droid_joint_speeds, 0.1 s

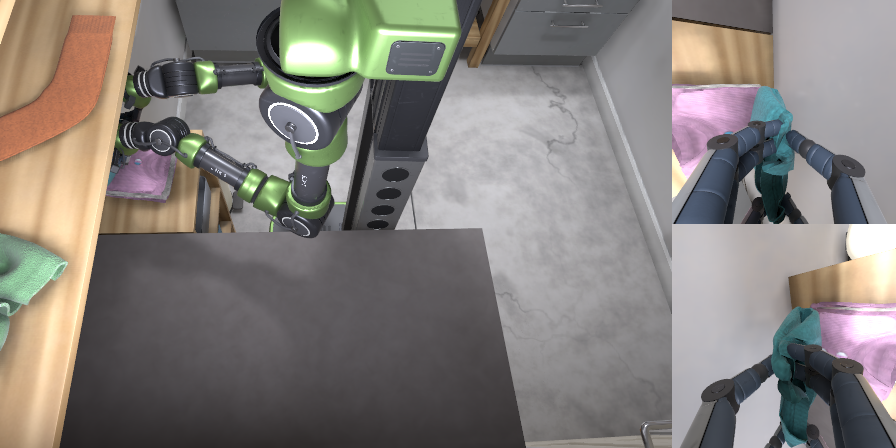R joints -22 -7 111 -39 -31 -137, 586 -80 203, 63 7 -77, -78 2 -63, 5, tips 0 -11 144, 12 11 146, -12 11 146. L joints -26 -5 109 -39 -31 -138, 587 37 203, 62 -12 -78, 78 -4 63, 3, tips 0 10 144, 12 -9 146, -12 -10 146. Torso joints 721. Base. Camera 87 666 1186, -7 -42 -91, -100 1 7

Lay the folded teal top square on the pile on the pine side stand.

[-0.08, -0.14, 0.03, -0.20, 0.02, 0.22, 0.99, 0.000, 0.000, 0.000, 0.000, 0.000, 0.000, 0.000, 0.000, 0.000, -0.06, -0.14, 0.04, -0.14, 0.00, 0.17, 1.00, 0.000, 0.000, 0.000, 0.000, 0.000, 0.000, 0.000, 0.000, 0.000, 0.000, 0.000, 0.000, 0.00]
